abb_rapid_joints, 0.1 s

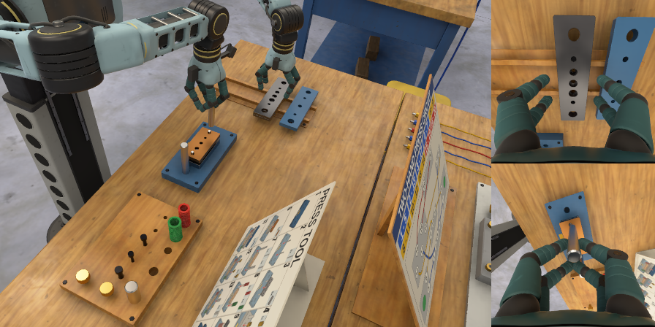R joints 105 11 -102 93 -76 82 -85, 422 28 174, -1 -1 -100, 96 -26 0, 9, tips 19 -12 130, 19 13 131, -19 5 128, -19 -5 127. L joints 96 57 -113 92 -87 72 34, 502 316 65, 0 0 -100, 100 1 0, 67, tips 19 41 131, 19 -41 131, -19 -41 131, -19 41 131. Torso joints 744. Camera 791 -629 803, -24 62 -74, 90 43 7
T_ROB_R: MoveAbsJ [105.0,11.1,-101.7,93.1,-75.6,81.6,-85.4], vmax, fine, tool0;
T_ROB_R: g_MoveTo 9.4;
T_ROB_R: Set_thumb [18.6,-12.2,130.0];
T_ROB_R: Set_index [18.6,13.4,130.8];
T_ROB_R: Set_middle [-18.6,5.0,127.5];
T_ROB_R: Set_ring [-18.6,-5.4,127.4];
T_ROB_L: MoveAbsJ [96.1,56.7,-112.9,91.5,-87.2,72.3,34.2], vmax, fine, tool0;
T_ROB_L: g_MoveTo 66.6;
T_ROB_L: Set_thumb [18.6,41.4,130.6];
T_ROB_L: Set_index [18.6,-41.4,130.9];
T_ROB_L: Set_middle [-18.6,-41.3,131.0];
T_ROB_L: Set_ring [-18.6,41.2,130.9];
Set_torso [743.6];

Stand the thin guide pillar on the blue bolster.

T_ROB_R: MoveAbsJ [102.2,4.8,-102.8,89.2,-77.6,78.7,-82.9], vmax, fine, tool0;
T_ROB_R: g_MoveTo 0.0;
T_ROB_R: Set_thumb [18.6,5.4,121.5];
T_ROB_R: Set_index [18.6,-15.0,114.9];
T_ROB_R: Set_middle [-18.6,-13.3,116.7];
T_ROB_R: Set_ring [-18.6,12.0,116.6];
T_ROB_L: MoveAbsJ [96.1,56.6,-112.9,91.5,-87.2,72.3,34.3], vmax, fine, tool0;
T_ROB_L: g_MoveTo 67.2;
T_ROB_L: Set_thumb [18.6,42.2,130.5];
T_ROB_L: Set_index [18.6,-41.7,130.9];
T_ROB_L: Set_middle [-18.6,-41.7,131.0];
T_ROB_L: Set_ring [-18.6,41.4,130.9];
